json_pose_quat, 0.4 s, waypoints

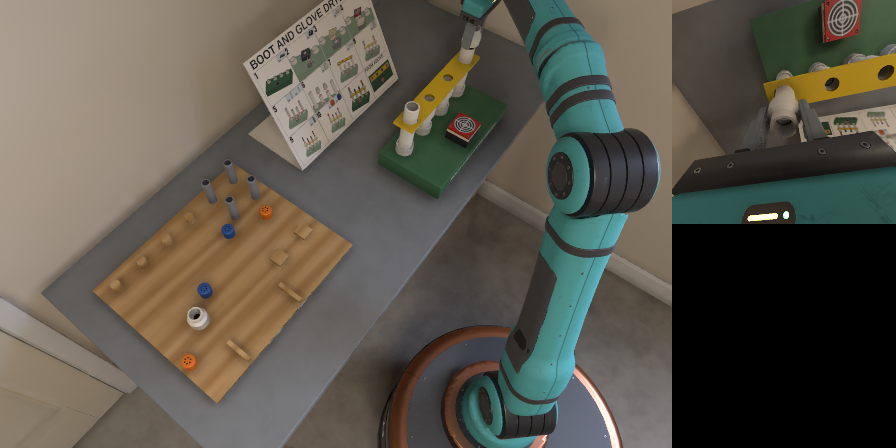R 722 -402 224, 0 0 -100, -27 96 0, 40. Base. Camera 156 432 989, 40 -30 -87, -60 -80 0
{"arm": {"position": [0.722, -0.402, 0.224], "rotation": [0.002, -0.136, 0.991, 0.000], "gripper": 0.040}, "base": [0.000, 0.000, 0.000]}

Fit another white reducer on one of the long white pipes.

{"arm": {"position": [0.722, -0.402, 0.195], "gripper": 0.032}}
